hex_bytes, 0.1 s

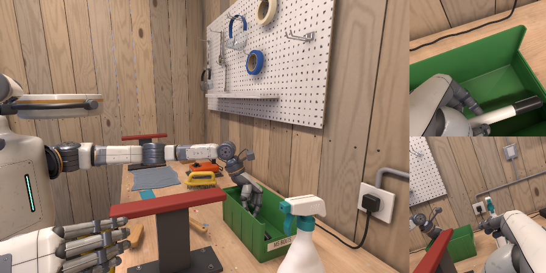R -185 215 295, 28 41 87, 93 -35 -14, 96, tips 15 -12 123, 21 106 124, 4 106 125, -13 107 122, -28 104 102. L 141 387 622, -14 87 -48, -87 -34 -36, 4, tips 16 -34 124, 15 -61 125, 7 -45 63, -10 -43 56, -22 -42 51. Camera 1342, 0 20 98, 100 2 0

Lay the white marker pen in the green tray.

8008008008008008000008008008008008008008008008008008008008008008007F07F78177FA7FA80CFFF800800800800800800800800800800800800800800800
